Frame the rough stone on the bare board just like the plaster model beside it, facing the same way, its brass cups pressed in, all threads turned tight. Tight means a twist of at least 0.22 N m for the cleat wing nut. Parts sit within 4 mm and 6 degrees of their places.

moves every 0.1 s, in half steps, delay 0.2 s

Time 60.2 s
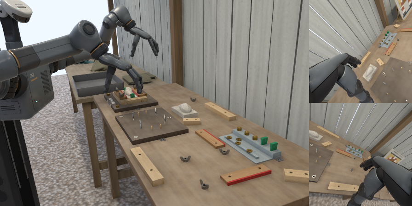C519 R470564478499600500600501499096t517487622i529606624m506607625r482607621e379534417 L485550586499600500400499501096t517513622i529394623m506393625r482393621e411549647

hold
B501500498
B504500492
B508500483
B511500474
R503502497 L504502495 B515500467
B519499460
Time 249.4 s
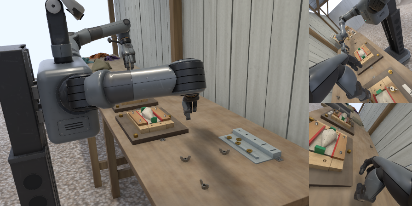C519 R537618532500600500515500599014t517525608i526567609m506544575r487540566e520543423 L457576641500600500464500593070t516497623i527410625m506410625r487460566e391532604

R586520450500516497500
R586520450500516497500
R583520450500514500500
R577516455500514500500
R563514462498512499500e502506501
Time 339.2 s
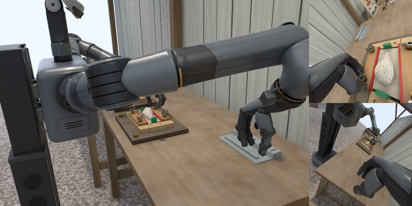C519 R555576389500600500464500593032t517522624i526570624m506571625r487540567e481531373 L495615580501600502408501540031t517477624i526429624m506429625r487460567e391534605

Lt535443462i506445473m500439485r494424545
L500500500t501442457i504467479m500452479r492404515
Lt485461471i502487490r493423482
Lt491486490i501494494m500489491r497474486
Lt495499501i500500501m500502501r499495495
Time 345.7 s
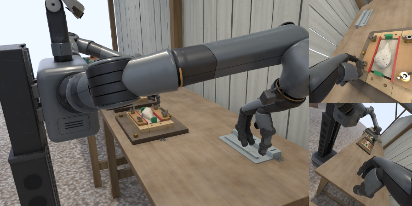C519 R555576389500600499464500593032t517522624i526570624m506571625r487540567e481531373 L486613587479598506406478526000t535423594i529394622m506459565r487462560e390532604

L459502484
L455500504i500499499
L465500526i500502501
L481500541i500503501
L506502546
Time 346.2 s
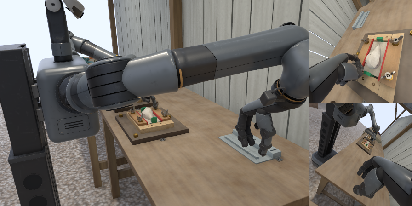C519 R555576389500600500464500593032t517522624i526570624m506571625r487540567e481531373 L478613585479598506406478526000t535423594i530385618m506459565r487462560e383527600

L528500547i500504502
L542502527i500503501
L548502501
L536500475
L519498459
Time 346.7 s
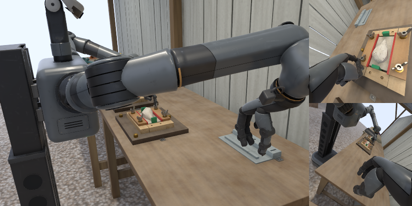C519 R555576390500600499464500593032t517522624i526570624m506571625r487540567e481531373 L484614592479598505406478526000t535423594i529393621m506459565r487462560e388531603

L499498455
L478500461
L461502478i500498500
L454502498
L461500519i500501501
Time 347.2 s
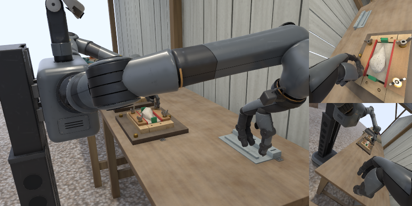C519 R555576389500600499464500593032t517522624i526570624m506571625r487540567e481531373 L482613583479598506406478525000t535423594i530389620m506459565r487462560e387530603

L475500536
L498502546
L520502545i499505502
L534502531i500502501
L537500515i500501500
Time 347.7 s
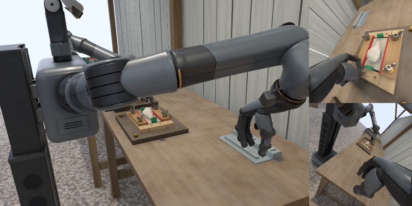C519 R554576389500600500464500593032t517522624i526570624m506571625r487540567e481531373 L478614590479598506406478527000t535423594i529391621m506459565r487462560e383528600

L533498498
L526498488
L518498481
L514500483i501495498
L510500482
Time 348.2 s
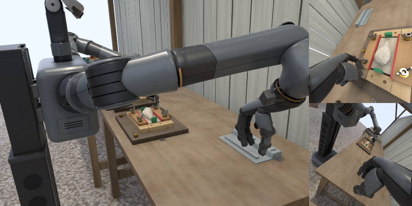C519 R554576389500600500464500593032t517522624i526570624m506571625r487540567e481531374 L485613591479598506406478526000t535423594i529397623m506459565r487462560e389532604

L507500482i501491497
R501502496 L507502480i501490496
L505500481i501488496
Li501487495
Li501489496
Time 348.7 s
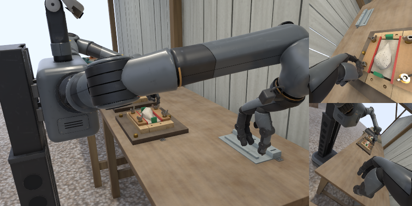C519 R554576390500600499464501593032t517522624i526570624m506571625r487540567e481531373 L486614589479598506405478524000t535423594i529398623m506459565r487462560e390533604

Li501488496
R503502497502502501500 Li501487495
Li502486495
R503502497500500500500 Li502485494
L503500487i502484494
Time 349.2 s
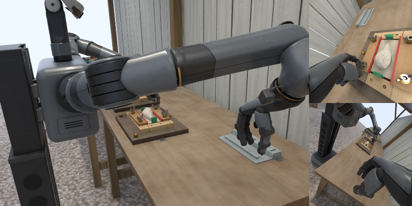C519 R554576390499600500465500594032t517522624i526570624m506571625r487540567e481531373 L486614589479598506405478524000t535423594i529397623m506459565r487462560e390533604

L505500488i502484493
L505498488i502485493
L505494491i502485493
L504488495500502500500i502485493
L504476498i501488494
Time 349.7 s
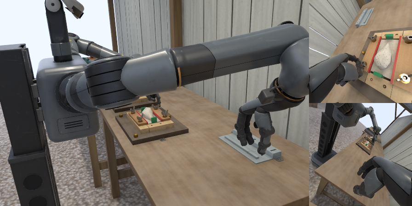C519 R554576390500600499464500593032t517522624i526570624m506571625r487540567e481531373 L486614589479598506406478524000t535423594i530388620m506459565r487462560e390532604

L502470504i500503501
R500500503 L501470498500506500500i499509505
R501500506 L502472488500512500500i499509504
R502500504 L509478474500522500500i499507503
L515486463499530502500i500505502
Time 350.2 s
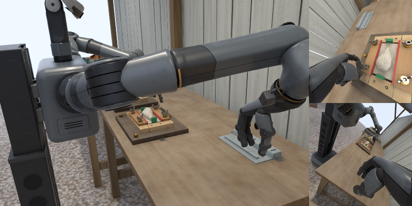C519 R554576389500600500465500594032t517522624i526570624m506571625r487540567e481531373 L487606588479598507407478529000t535423594i530385619m506459565r487462560e389531604

R501500498 L520492457499534502500
R500500497 L520496454500536500500
L518500453500536500500
R497500497 L519502456498534499500
L515510463498528499500e536510507
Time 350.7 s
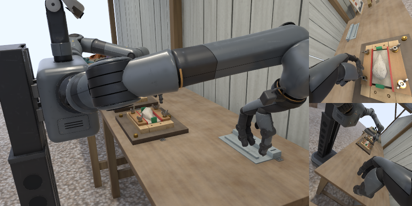C519 R555576390500600500464500593032t517522624i526570624m506571625r487540567e481531373 L492604576482597513421478557000t535423594i530390621m506459565r487462560e398536607

L512518473500520500500e529510506
L507524485500512500500
L502530494500506500500
L500528497
L498520499
